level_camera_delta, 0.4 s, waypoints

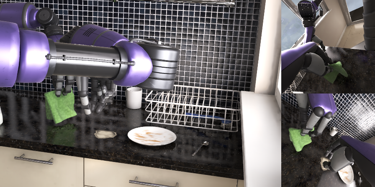R -181 502 1505, 0 100 0, 43 0 90, 24, tips 26 56 217, 41 107 219, 11 107 219, -17 70 116, -38 69 104. L -332 460 1625, 2 100 -3, -63 3 78, 0, tips 26 -65 218, 43 -89 220, 11 -91 219, -18 -75 98, -39 -73 89. Camera 614, 1 27 96, 100 -4 0

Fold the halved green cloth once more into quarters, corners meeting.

R500500500500500500501t500500500i500501500m500500500r500500500l501499500 L497503504499500499500t503474491i496513495m499510495r500500500l501500501
